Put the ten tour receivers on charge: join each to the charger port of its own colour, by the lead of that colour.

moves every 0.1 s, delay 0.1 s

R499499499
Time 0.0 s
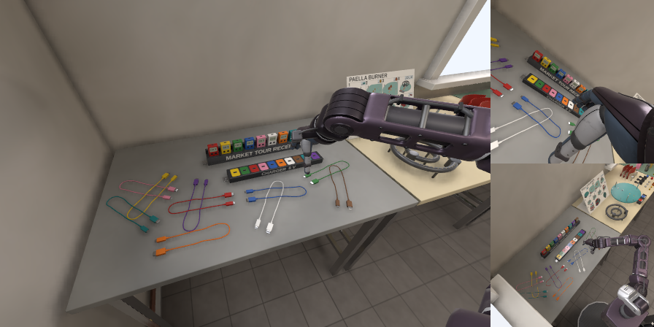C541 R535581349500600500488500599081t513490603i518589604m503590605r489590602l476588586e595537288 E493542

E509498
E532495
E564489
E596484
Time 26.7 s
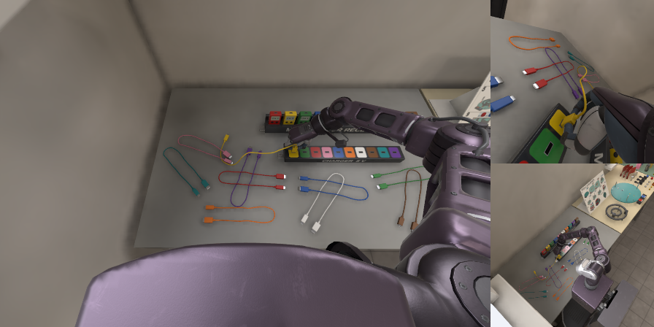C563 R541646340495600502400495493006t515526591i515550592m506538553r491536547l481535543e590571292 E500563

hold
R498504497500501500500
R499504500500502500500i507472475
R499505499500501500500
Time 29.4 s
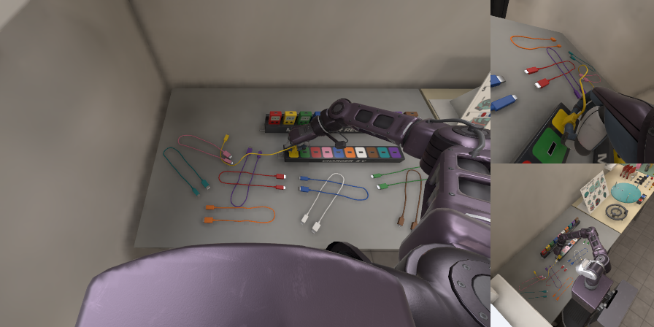C563 R541648340495600501400495493007t515525591i515552593m506538553r491536547l481535543e590573292 E500563

Rt500496499i499505499m500499505r500497503l501498502
Rt500499499i500502499m500498506r500499504l501499504
Rm500499506r500498504
Rt500502500i500499500r500500505l500500502
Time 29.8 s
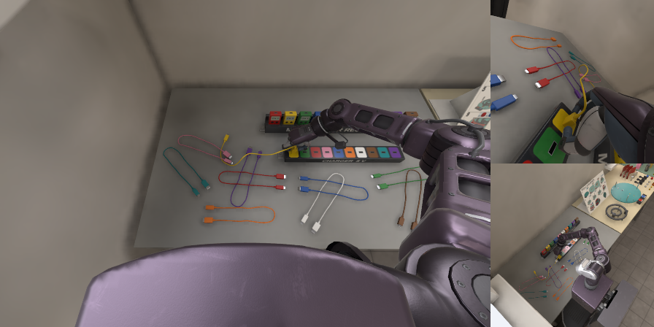C563 R541648340495600501400495493014t515520590i514558592m506537558r492534550l482533545e590573292 E500563

Rm500501503l500500501
Rl500500501
R500499499r500500502l500500501
Rl500500501
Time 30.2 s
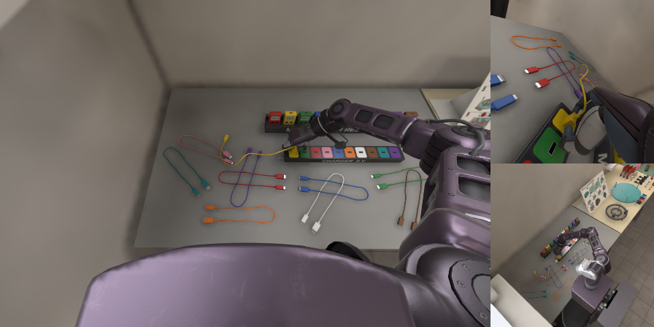C563 R541648340495600501400495493012t515522590i514557592m506537562r492534555l482533548e590573292 E500563

Rl500500501
R500499500l500500501
Rl501500501
R499497500
R499496499l501500501
R499495499499501500500
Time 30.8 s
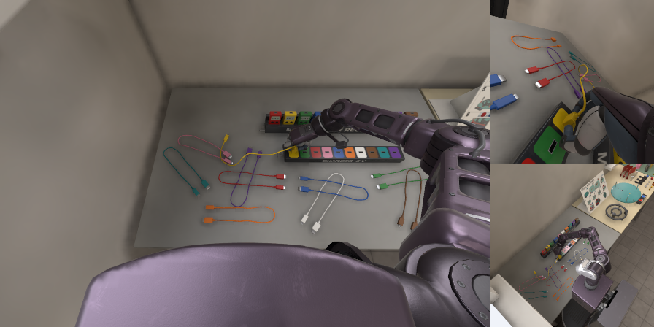C563 R541648340495600501400495493012t515522590i514557592m506537562r492534556l482533549e590572292 E500563

R500494499498503500500
R500492499496505500500
R500490499495506500500e502491502
R499491499496505500500e502492502
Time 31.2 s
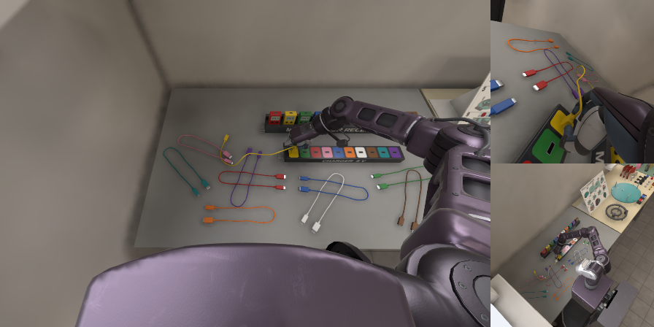C563 R541645340495600499400495496012t515522590i514557592m506537562r492534556l482533550e591571291 E500563

R499494499498502500500
R499498499
hold
hold
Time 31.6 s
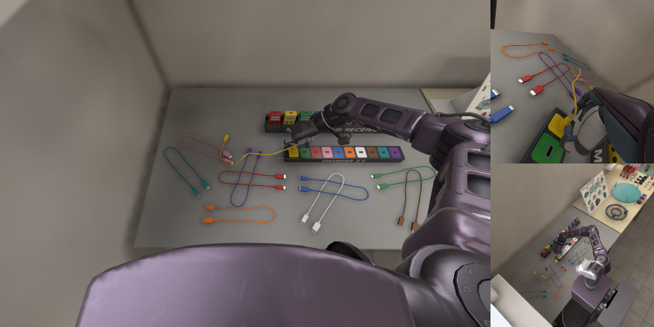C563 R541643339495600495400495501012t515522590i514557592m506537562r492534556l482533550e591569292 E500563

R498500499t500505500i501495500
hold
R498500499i501495500
Ri500495500
R499502499i500496500
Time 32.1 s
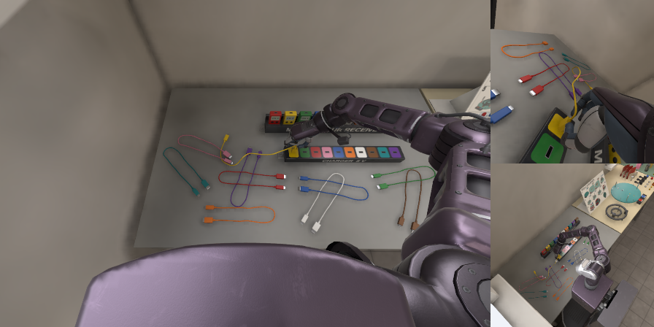C563 R541643339495600495400495501005t515527591i515552592m506537562r492534556l482533550e591569292 E500563

R499503499t500501500i500497500
R499502500t500502500
Rt500503500
R499501499t501507497i502492496m500500499r500500499
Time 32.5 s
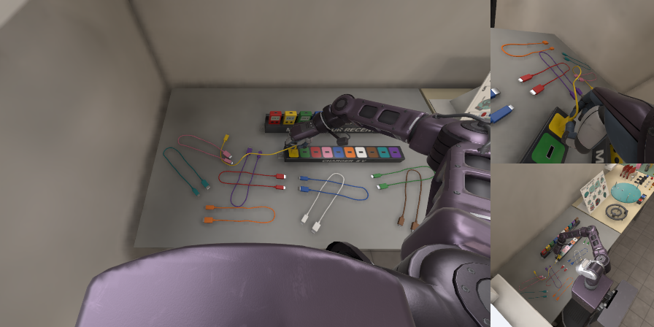C563 R541644340495600495400495501002t515528590i515548592m506537562r492534556l482533550e591570292 E500563

R499503498t502514491i503485490m500500497r500500497l500500498
R499504498t502516490i503483488
R500505499t501513493i502486492m500500497
R500505499t501511494i502488493m500500497r500500498l500500498
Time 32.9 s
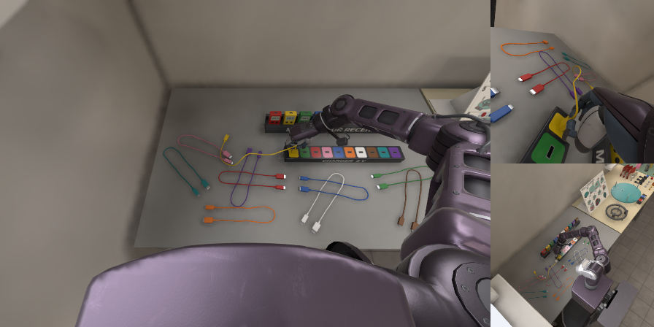C563 R541644340494600495400494501000t515531589i516546591m506537560r492534553l482533548e591570292 E500563

Rt501509495i502489494r500500498
Rt501507496i502491495m500500497r500500498l501500498
R500505499t501506497i502492496r500500498l501501498
Rt501506498i501493497m500500498r500500498
